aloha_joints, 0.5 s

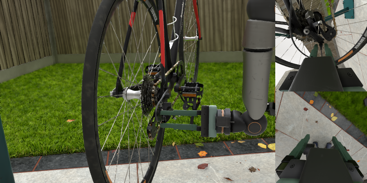R joints 78 1 -79 83 -103 99 -100, 407 58 594, 0 0 -100, 0 -100 0, 80. L joints 17 67 -107 68 -38 -90 72, 255 674 429, 70 71 2, -19 22 -96, 23. Torso joints 13. Camera -360 1108 736, 83 -48 -28, -52 -85 -7
[0.303, 1.163, -1.868, 1.189, -0.665, -1.575, 1.251, 0.28, 1.359, 0.016, -1.379, 1.453, -1.806, 1.728, -1.744, 1.00, 0.013]

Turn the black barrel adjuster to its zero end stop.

[0.441, 1.443, -1.823, 1.579, -0.537, -1.231, 1.012, 0.28, 1.359, 0.016, -1.379, 1.453, -1.806, 1.728, -1.744, 1.00, 0.013]
